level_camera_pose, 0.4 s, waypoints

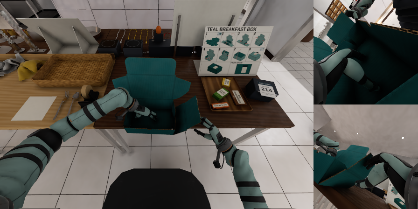R 183 490 224, -71 37 59, -14 -90 40, 48, tips 13 9 105, 18 70 105, 3 70 105. L -58 557 292, 4 100 0, -100 4 4, 81, tips 13 10 102, 18 -89 104, 3 -90 105. Base. Head 0 47. Camera 1350, 0 82 57, 100 0 0
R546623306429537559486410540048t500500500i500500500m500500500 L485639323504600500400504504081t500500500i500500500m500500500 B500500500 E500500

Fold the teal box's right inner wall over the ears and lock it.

R543620309427551546462414534049i500501500m500501500 L486641323504600500400504505073t500495501i500501500m501501501
